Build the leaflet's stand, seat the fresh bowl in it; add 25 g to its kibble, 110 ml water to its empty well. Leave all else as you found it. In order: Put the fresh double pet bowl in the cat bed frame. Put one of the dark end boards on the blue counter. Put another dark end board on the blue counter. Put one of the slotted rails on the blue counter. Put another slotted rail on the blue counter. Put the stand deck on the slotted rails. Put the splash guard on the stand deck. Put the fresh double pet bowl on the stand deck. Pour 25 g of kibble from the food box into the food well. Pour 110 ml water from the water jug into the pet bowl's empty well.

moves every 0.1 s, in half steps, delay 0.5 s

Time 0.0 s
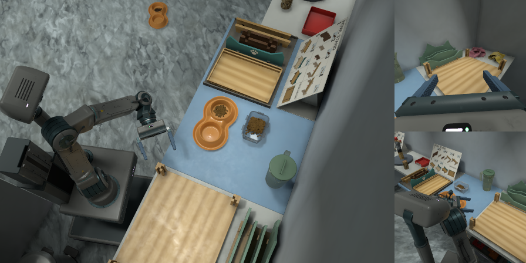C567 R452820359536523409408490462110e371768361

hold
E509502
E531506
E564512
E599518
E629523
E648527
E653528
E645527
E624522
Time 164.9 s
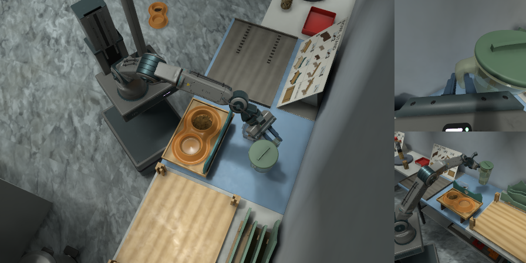C567 R571814368570554453436517425018e448773425

R523582501491484505500
R513580502
R503568501
R499550503
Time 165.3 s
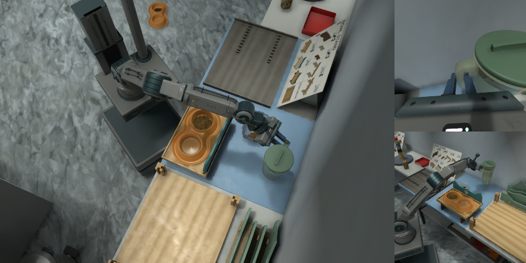C567 R581824367576555465455506411018e452785415

R497536502
R497526499
R497518499
R497508499
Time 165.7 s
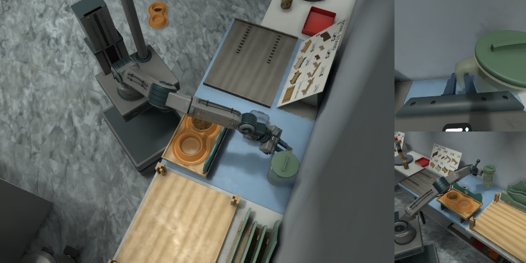C567 R584841367577555469461503408018e456793411

R498500501494500501500
hold
hold
R497496499498500501500
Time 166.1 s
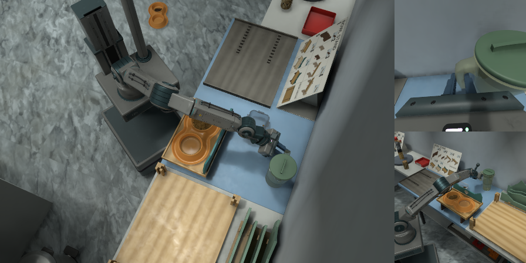C567 R584848367577555469461503408018e457794412

hold
hold
R500498500
R500500500500500500510
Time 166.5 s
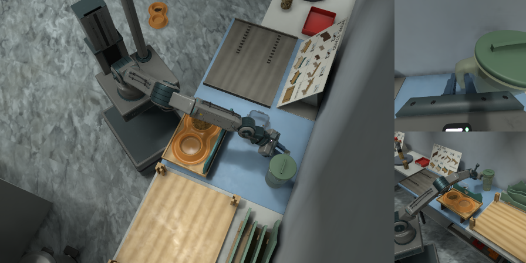C567 R584848367577555468461501408018e458793412

R500500500500500500509
hold
hold
R490494503
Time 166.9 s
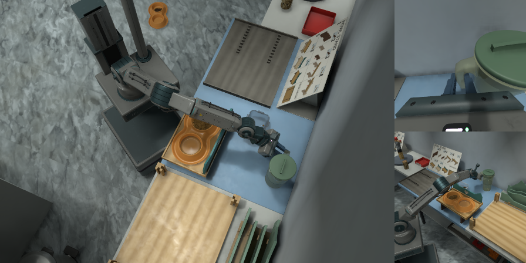C567 R584848367577555468461502408018e457793412

R475482509
R461470516
R451462519
R447454521
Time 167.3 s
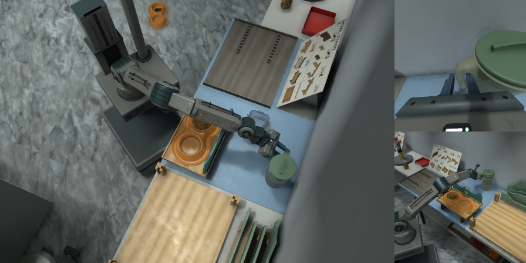C567 R584848367577555468461502408027e458794412

R450442522
R452432521
R454430520
R459434517
